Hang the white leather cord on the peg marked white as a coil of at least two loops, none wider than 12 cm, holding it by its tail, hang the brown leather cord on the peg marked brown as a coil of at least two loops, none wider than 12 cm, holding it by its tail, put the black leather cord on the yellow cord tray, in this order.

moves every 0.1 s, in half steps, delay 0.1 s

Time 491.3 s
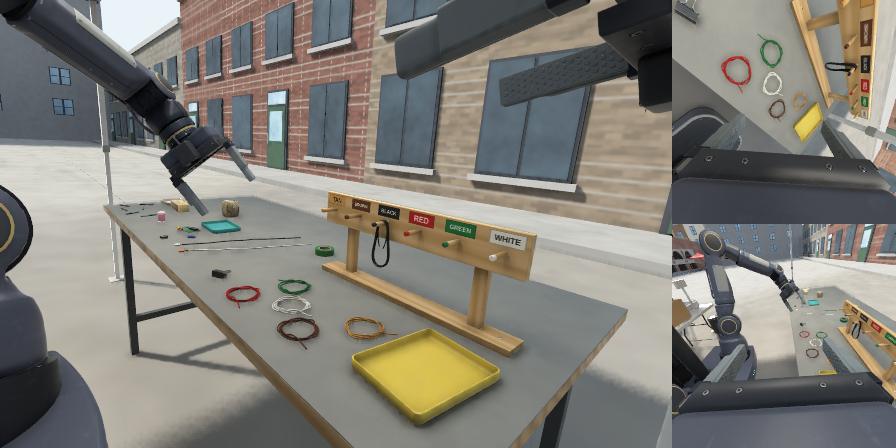C513 R519489311438524575577501564110e492457225 L454534427558581498579443478110e388449367

L566578504549580515500
L564574498546578510500
L561570493541574506500
L560566489538570506500
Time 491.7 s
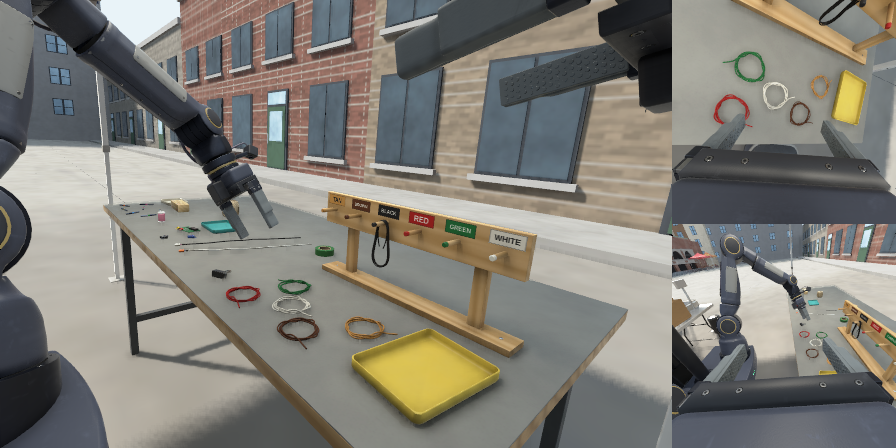C513 R519489311438524575577501564110e492457225 L468550427549587495553466422110e399454380

L557560486534566504500
L553554484531560501500
L546546484527554499500
L539538482523546500500
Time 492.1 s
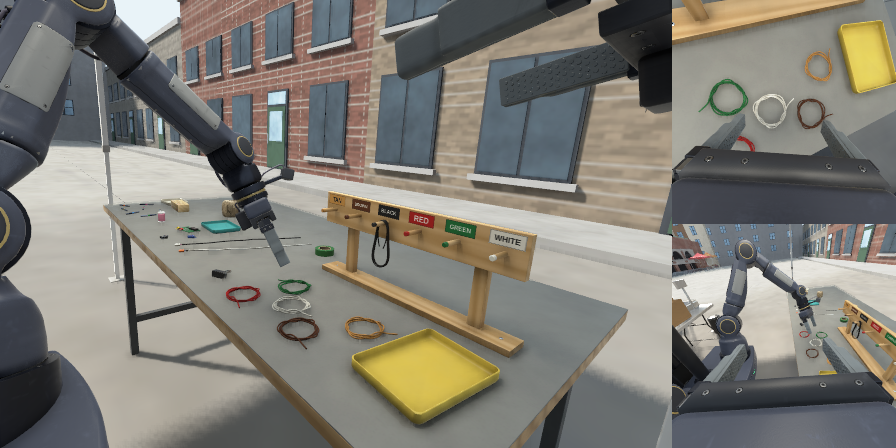C513 R519489311438524575577501564110e492457225 L480562424545589494512487401110e408459389

L533532484518538501500
L527526486514532499500
L520520487512524499500
L511512491507514499500
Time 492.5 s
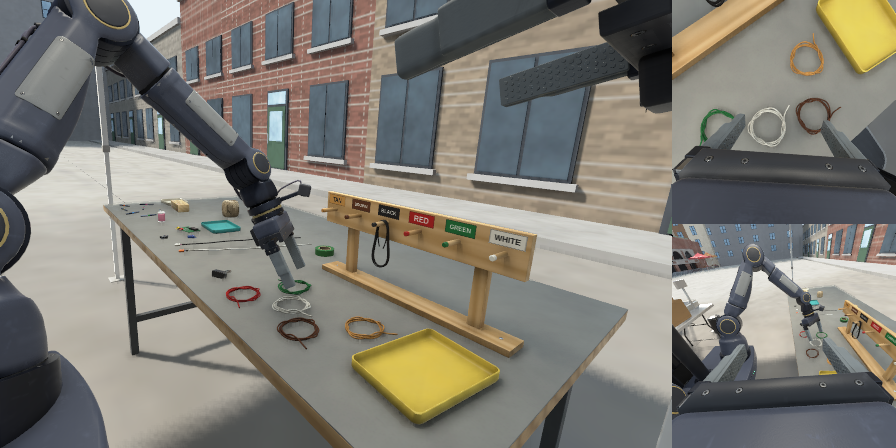C513 R519489311438524575577501564110e492457225 L486568421543590493488499401110e413463393

hold
L500498500502502499500
hold
L499498498
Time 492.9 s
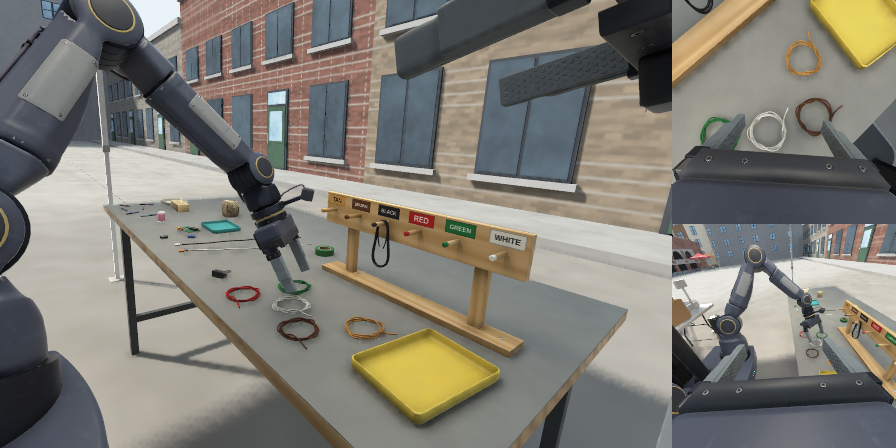C513 R519489311438524575577501564110e492457225 L487569421543590493484500401110e413463393

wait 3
L497498500
hold
hold
L499500498500500500460
L505508496500504500460
L512518493500506500460
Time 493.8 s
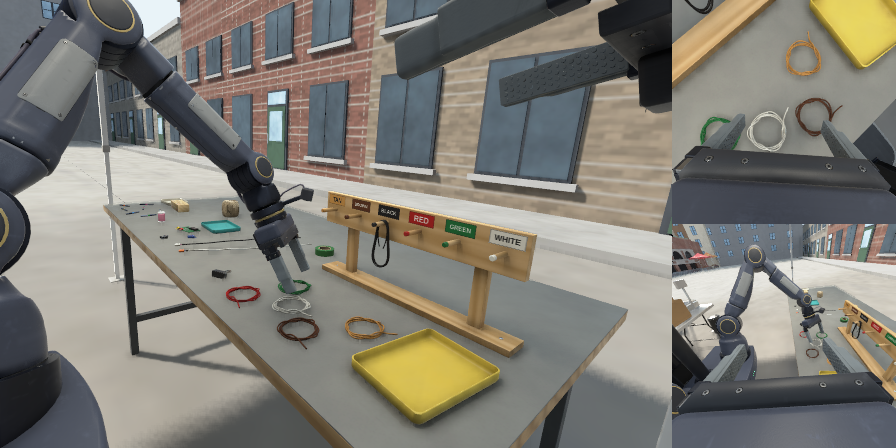C513 R519489311438524575577501564110e492457225 L488570420543590493484500401110e414464393

L517526492499508498500e524518514
L518528491499510498460e525520516
L517530492500510500460
L517528492500510500460
